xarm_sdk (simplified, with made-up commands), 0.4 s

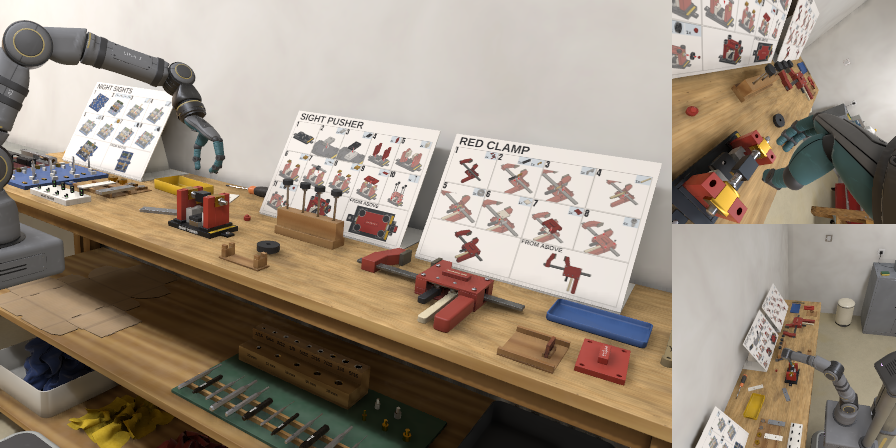R 436 -255 150, -17 -1 -99, 5 -100 1, 36, tips 13 15 105, 20 64 105, 6 64 105. Base. Camera -484 -1229 422, 80 53 -28, 56 -82 7
arm.set_servo_cartesian([436.4, -255.5, 149.8, 179.7, 9.7, 2.9])
arm.set_gripper_position(377)
arm.move_thumb(12.6, 15.2, 104.6)
arm.move_index(19.6, 63.6, 105.3)
arm.move_middle(5.7, 63.6, 105.1)
base.move(0.0, 0.0, 0.0)

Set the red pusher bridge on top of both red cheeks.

arm.set_servo_cartesian([436.5, -254.7, 150.1, 179.8, 9.5, 2.9])
arm.move_thumb(12.6, 15.3, 104.6)
arm.move_index(19.6, 63.7, 105.3)
arm.move_middle(5.7, 63.5, 105.1)
base.move(-0.9, -16.0, 0.0)
